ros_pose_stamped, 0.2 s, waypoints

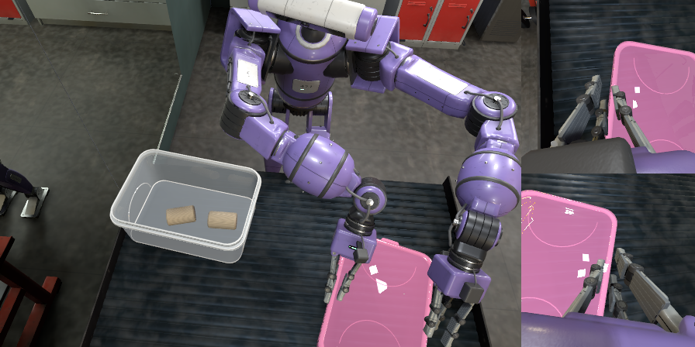R 753 85 39, 59 -18 -79, -28 -96 2, 15. L 821 305 41, 60 -15 -79, 3 -98 22, 16. Camera 1069 -71 932, -58 -5 -81, -9 100 0
right_pose: {position: {x: 0.7534, y: 0.0855, z: 0.0392}, orientation: {x: 0.937, y: -0.129, z: 0.321, w: 0.053}}
right_gripper: {position: 0.0155}
left_pose: {position: {x: 0.8214, y: 0.3050, z: 0.0411}, orientation: {x: 0.944, y: 0.049, z: 0.311, w: 0.098}}
left_gripper: {position: 0.0156}

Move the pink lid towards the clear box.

right_pose: {position: {x: 0.7536, y: 0.0903, z: 0.0392}, orientation: {x: 0.936, y: -0.131, z: 0.322, w: 0.045}}
right_gripper: {position: 0.0136}
left_pose: {position: {x: 0.8210, y: 0.2977, z: 0.0419}, orientation: {x: 0.944, y: 0.050, z: 0.308, w: 0.106}}
left_gripper: {position: 0.0143}
